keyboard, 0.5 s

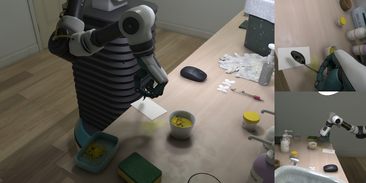R 21 458 632, -37 91 -18, 93 35 -11, 0, tips 18 38 106, 19 50 107, 6 45 63, -10 43 56, -22 42 51. Camera 546, 0 57 82, 100 0 0

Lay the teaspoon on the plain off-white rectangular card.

> d19 f42 w24 i13 q17 l10
